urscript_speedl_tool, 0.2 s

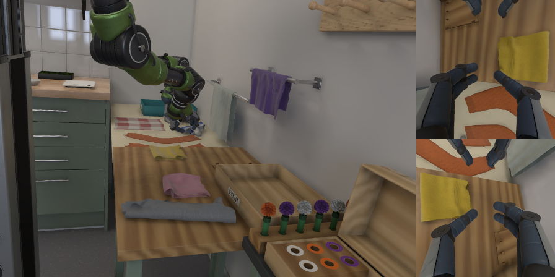R -48 321 1230, 26 70 67, 85 -50 20, 28, tips 0 -23 146, 12 22 147, -12 22 147. L -77 322 1345, 46 84 -27, -88 42 -21, 28, tips 0 23 146, 12 -22 147, -12 -21 147. Camera 455, 3 28 96, 99 -10 0

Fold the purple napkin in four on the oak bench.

speedl(in_tool([0.009, 0.008, -0.012, 0.00, 0.00, 0.00]), a=5) # right
rq_move(200) # right
set_thumb([0.000, 0.000, 0.000]) # right
set_index([0.000, 0.000, 0.000]) # right
set_middle([0.000, 0.000, 0.000]) # right
speedl(in_tool([0.007, -0.007, -0.015, 0.00, 0.00, 0.00]), a=5) # left
rq_move(199) # left
set_thumb([0.000, 0.000, 0.000]) # left
set_index([0.000, 0.000, 0.000]) # left
set_middle([0.000, 0.000, 0.000]) # left
